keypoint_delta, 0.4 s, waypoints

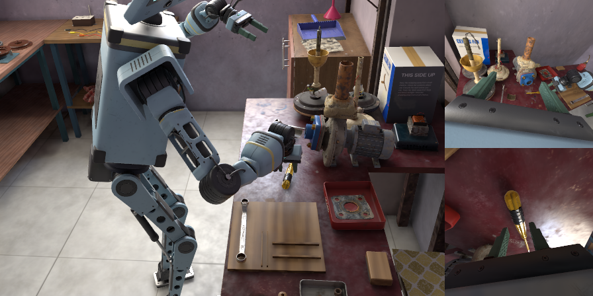R 181 958 1301, 17 92 35, -95 7 29, 42. L 109 593 1706, 79 39 -48, -52 0 -85, 90. Base. Camera 1773, -3 55 83, 100 6 0

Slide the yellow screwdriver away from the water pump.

R500533502501500498501501498 L500500500500499501500500500 B500500500
